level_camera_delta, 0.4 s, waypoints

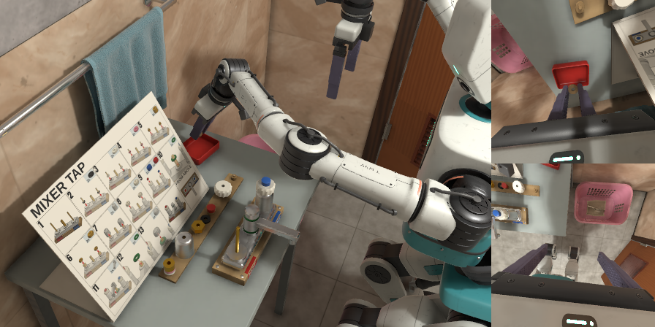R 267 673 1025, 0 100 0, 45 0 89, 128. L -89 865 1037, -35 91 24, -56 0 -83, 23. Camera 942, 3 69 73, 100 -4 0

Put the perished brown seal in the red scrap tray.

R500500500 L501541501500500500477
